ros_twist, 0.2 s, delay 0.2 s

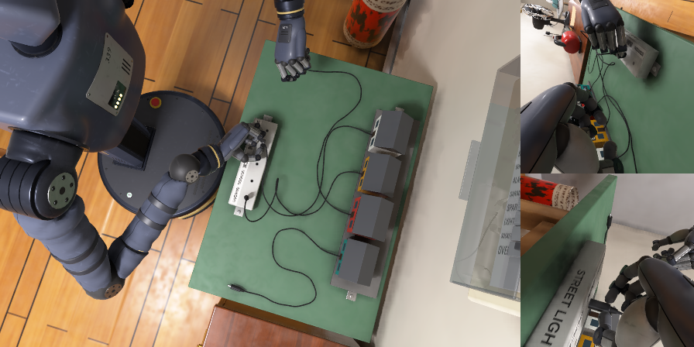R 419 -1 51, 88 6 -46, -3 100 7, 5, tips 18 32 107, 18 59 109, 6 45 63, -10 43 56, -22 42 51. L 464 187 127, 56 -13 -82, 18 98 -3, 12, tips 17 -28 106, 17 -66 108, 6 -43 74, -10 -40 66, -21 -39 59. Base. Camera 456 -214 1062, -3 14 -99, 97 23 0

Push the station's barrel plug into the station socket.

right_twist: {linear: {x: -0.039, y: -0.011, z: 0.089}, angular: {x: 0.00, y: 0.00, z: 0.00}}
right_gripper: {position: 0.012}
right_thumb: {thumb_x: 0.000, thumb_y: 0.000, thumb_z: 0.000}
right_index: {index_x: 0.000, index_y: 0.000, index_z: 0.000}
right_middle: {middle_x: 0.000, middle_y: -0.002, middle_z: 0.017}
right_ring: {ring_x: 0.000, ring_y: -0.008, ring_z: 0.021}
right_little: {little_x: 0.002, little_y: -0.005, little_z: 0.014}
left_twist: {linear: {x: 0.002, y: 0.033, z: -0.020}, angular: {x: 0.06, y: 0.67, z: 0.11}}
left_gripper: {position: 0.012}
left_thumb: {thumb_x: 0.000, thumb_y: 0.000, thumb_z: 0.000}
left_index: {index_x: 0.000, index_y: 0.000, index_z: 0.000}
left_middle: {middle_x: 0.000, middle_y: 0.000, middle_z: 0.000}
left_ring: {ring_x: 0.000, ring_y: 0.000, ring_z: 0.000}
left_little: {little_x: 0.000, little_y: 0.000, little_z: 0.000}
cmd_vel: {linear: {x: 0.000, y: 0.000}, angular: {z: 0.00}}
